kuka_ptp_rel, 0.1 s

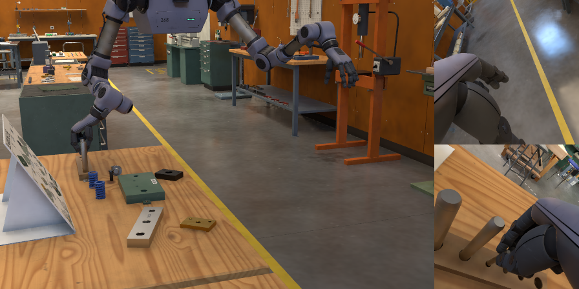R joints -17 21 99 -14 -98 116, 258 -491 78, 0 0 -100, -38 -92 0, 0, tips 15 41 124, 21 55 125, 5 54 125, -11 40 61, -27 38 55. L joints 26 26 93 25 -82 1, 593 425 293, 0 0 -100, -100 0 0, 96, tips 15 12 123, 26 -105 124, 5 -106 125, -16 -106 122, -40 -102 103. Torso joints 686. Base. Camera 2135 -991 571, -84 48 -25, 50 87 -1

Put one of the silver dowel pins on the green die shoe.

R: PTP_REL {A1 -0.23, A2 0.49, A3 1.36, A4 0.45, A5 -1.16, A6 -0.06}
R: GRIP(0.6)
R: SET_ring({ring_x 0.0, ring_y 0.5, ring_z -1.1})
R: SET_little({little_x 0.0, little_y 0.5, little_z -1.0})
